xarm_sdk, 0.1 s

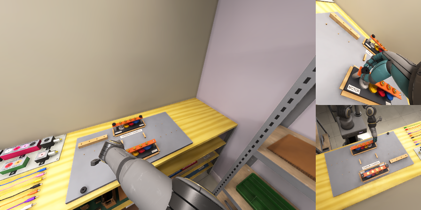R 406 170 96, 4 -1 -100, 98 -19 4, 18, tips 13 24 104, 20 55 105, 5 55 105. Base. Camera 20 122 624, 76 -35 -55, -42 -91 0
arm.set_servo_cartesian([406.2, 170.2, 95.6, 177.5, 0.0, 78.8])
arm.set_gripper_position(186)
arm.move_thumb(12.5, 24.4, 104.1)
arm.move_index(19.7, 54.5, 104.9)
arm.move_middle(5.2, 54.8, 105.2)
base.move(0.0, 0.0, 0.0)

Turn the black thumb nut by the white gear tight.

arm.set_servo_cartesian([406.5, 170.5, 96.3, 177.4, 0.0, 74.3])
arm.set_gripper_position(29)
arm.move_thumb(13.2, 33.7, 101.9)
arm.move_index(19.0, 49.3, 103.3)
arm.move_middle(5.1, 50.5, 102.7)
